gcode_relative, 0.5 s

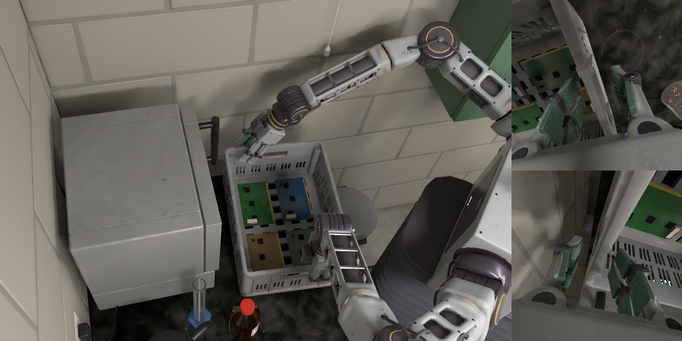R 718 48 161, 38 31 -87, -65 76 -1, 50. L 374 267 150, 1 2 -100, -64 77 0, 50. Camera 311 876 1467, 22 -50 -84, -85 -52 8

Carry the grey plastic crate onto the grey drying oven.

T1 G91 G1 X-0.2 Y0.3 Z-10.2
T2 G91 G1 X-0.3 Y-0.2 Z-10.4 A-0.1 B0.1 C0.1 S50.4
